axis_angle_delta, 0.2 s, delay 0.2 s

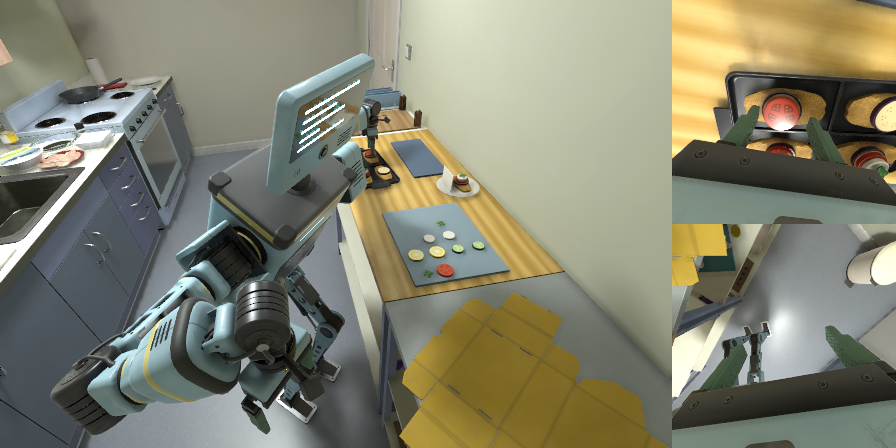R 378 -411 256, 0 0 -100, 0 -100 0, 110. L -73 821 61, 1 0 -100, 59 -81 0, 67. Base. Camera 613 -579 823, -43 65 -62, 86 52 -6

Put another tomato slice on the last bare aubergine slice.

right position: 0.0 0.0 0.0
left position: 6.4 -5.3 3.0
base: 0.0 0.0 0.0
